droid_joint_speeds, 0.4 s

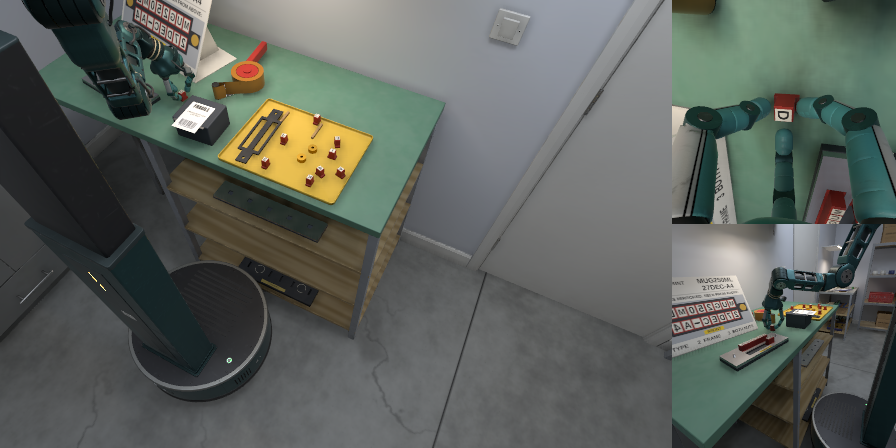R joints -44 16 81 -46 -85 -99, 451 229 931, 14 -2 -99, -80 59 -12, 29, tips 0 -23 152, 20 11 153, -19 11 152. Torso joints 836. Base. Camera -354 -683 1836, 52 21 -82, 44 -90 5

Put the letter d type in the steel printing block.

[0.00, 0.00, -0.01, 0.00, 0.01, 0.01, 0.86, 0.000, 0.014, 0.000, -0.010, -0.006, 0.000, 0.011, -0.008, 0.000, 0.000, 0.000, 0.000, 0.000]
